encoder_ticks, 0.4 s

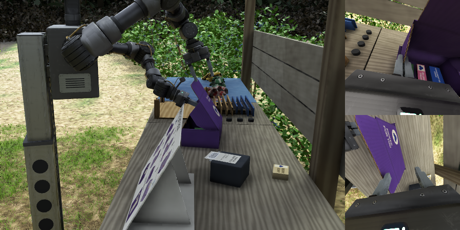R joints 127 -2 -124 89 -64 19 -68, 596 -69 302, 32 -15 -94, 85 -40 35, 66. L joints 81 28 -124 108 22 -54 -91, 630 73 130, 84 -38 -38, -41 -91 1, 2. Torso joints 788. Base. Camera 68 -1573 562, 24 93 -27, 97 -25 1
3490,2023,636,3057,1315,2260,1276,66,2967,2367,640,3272,2298,1434,1016,2,788,0,0,2048

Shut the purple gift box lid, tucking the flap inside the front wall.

3486,2021,636,3056,1315,2259,1278,72,2967,2367,641,3271,2294,1434,1020,1,788,0,0,2048
